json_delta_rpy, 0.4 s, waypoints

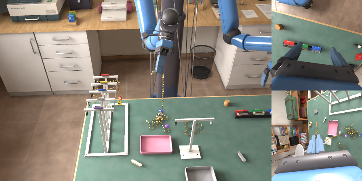R 595 -176 378, 62 -27 -74, -78 -13 -61, 5. L 464 433 154, 0 0 -100, 0 100 0, 94. Base. Camera 1489 -307 1055, -75 3 -66, 6 100 -3

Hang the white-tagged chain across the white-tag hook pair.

{"right": {"position": {"x": 22.4, "y": -160.0, "z": 18.1}, "rotation": {"roll": 2.1, "pitch": -6.7, "yaw": -10.9}, "grip": 0.00}, "left": {"position": {"x": 0.0, "y": -0.2, "z": 0.1}}, "base": {"forward": 0.0, "left": 0.1, "turn_left": 0.0}}
